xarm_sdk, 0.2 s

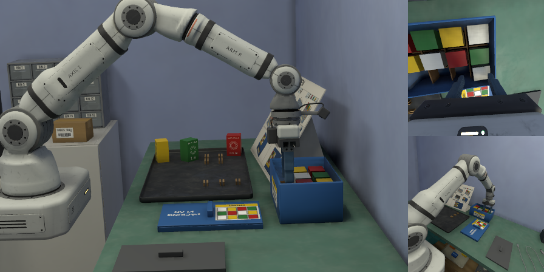R 701 -85 104, 0 -10 -100, 1 -100 10, 55. Base. Camera 572 -1500 520, -4 98 -22, 100 4 -4
arm.set_servo_cartesian([701.1, -85.4, 104.4, 174.4, -0.1, 0.5])
arm.set_gripper_position(423)
base.move(0.0, 0.0, 0.0)

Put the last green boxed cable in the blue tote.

arm.set_servo_cartesian([684.5, -49.3, 126.1, 174.6, -0.2, -2.0])
arm.set_gripper_position(453)
base.move(0.1, 0.0, 0.0)
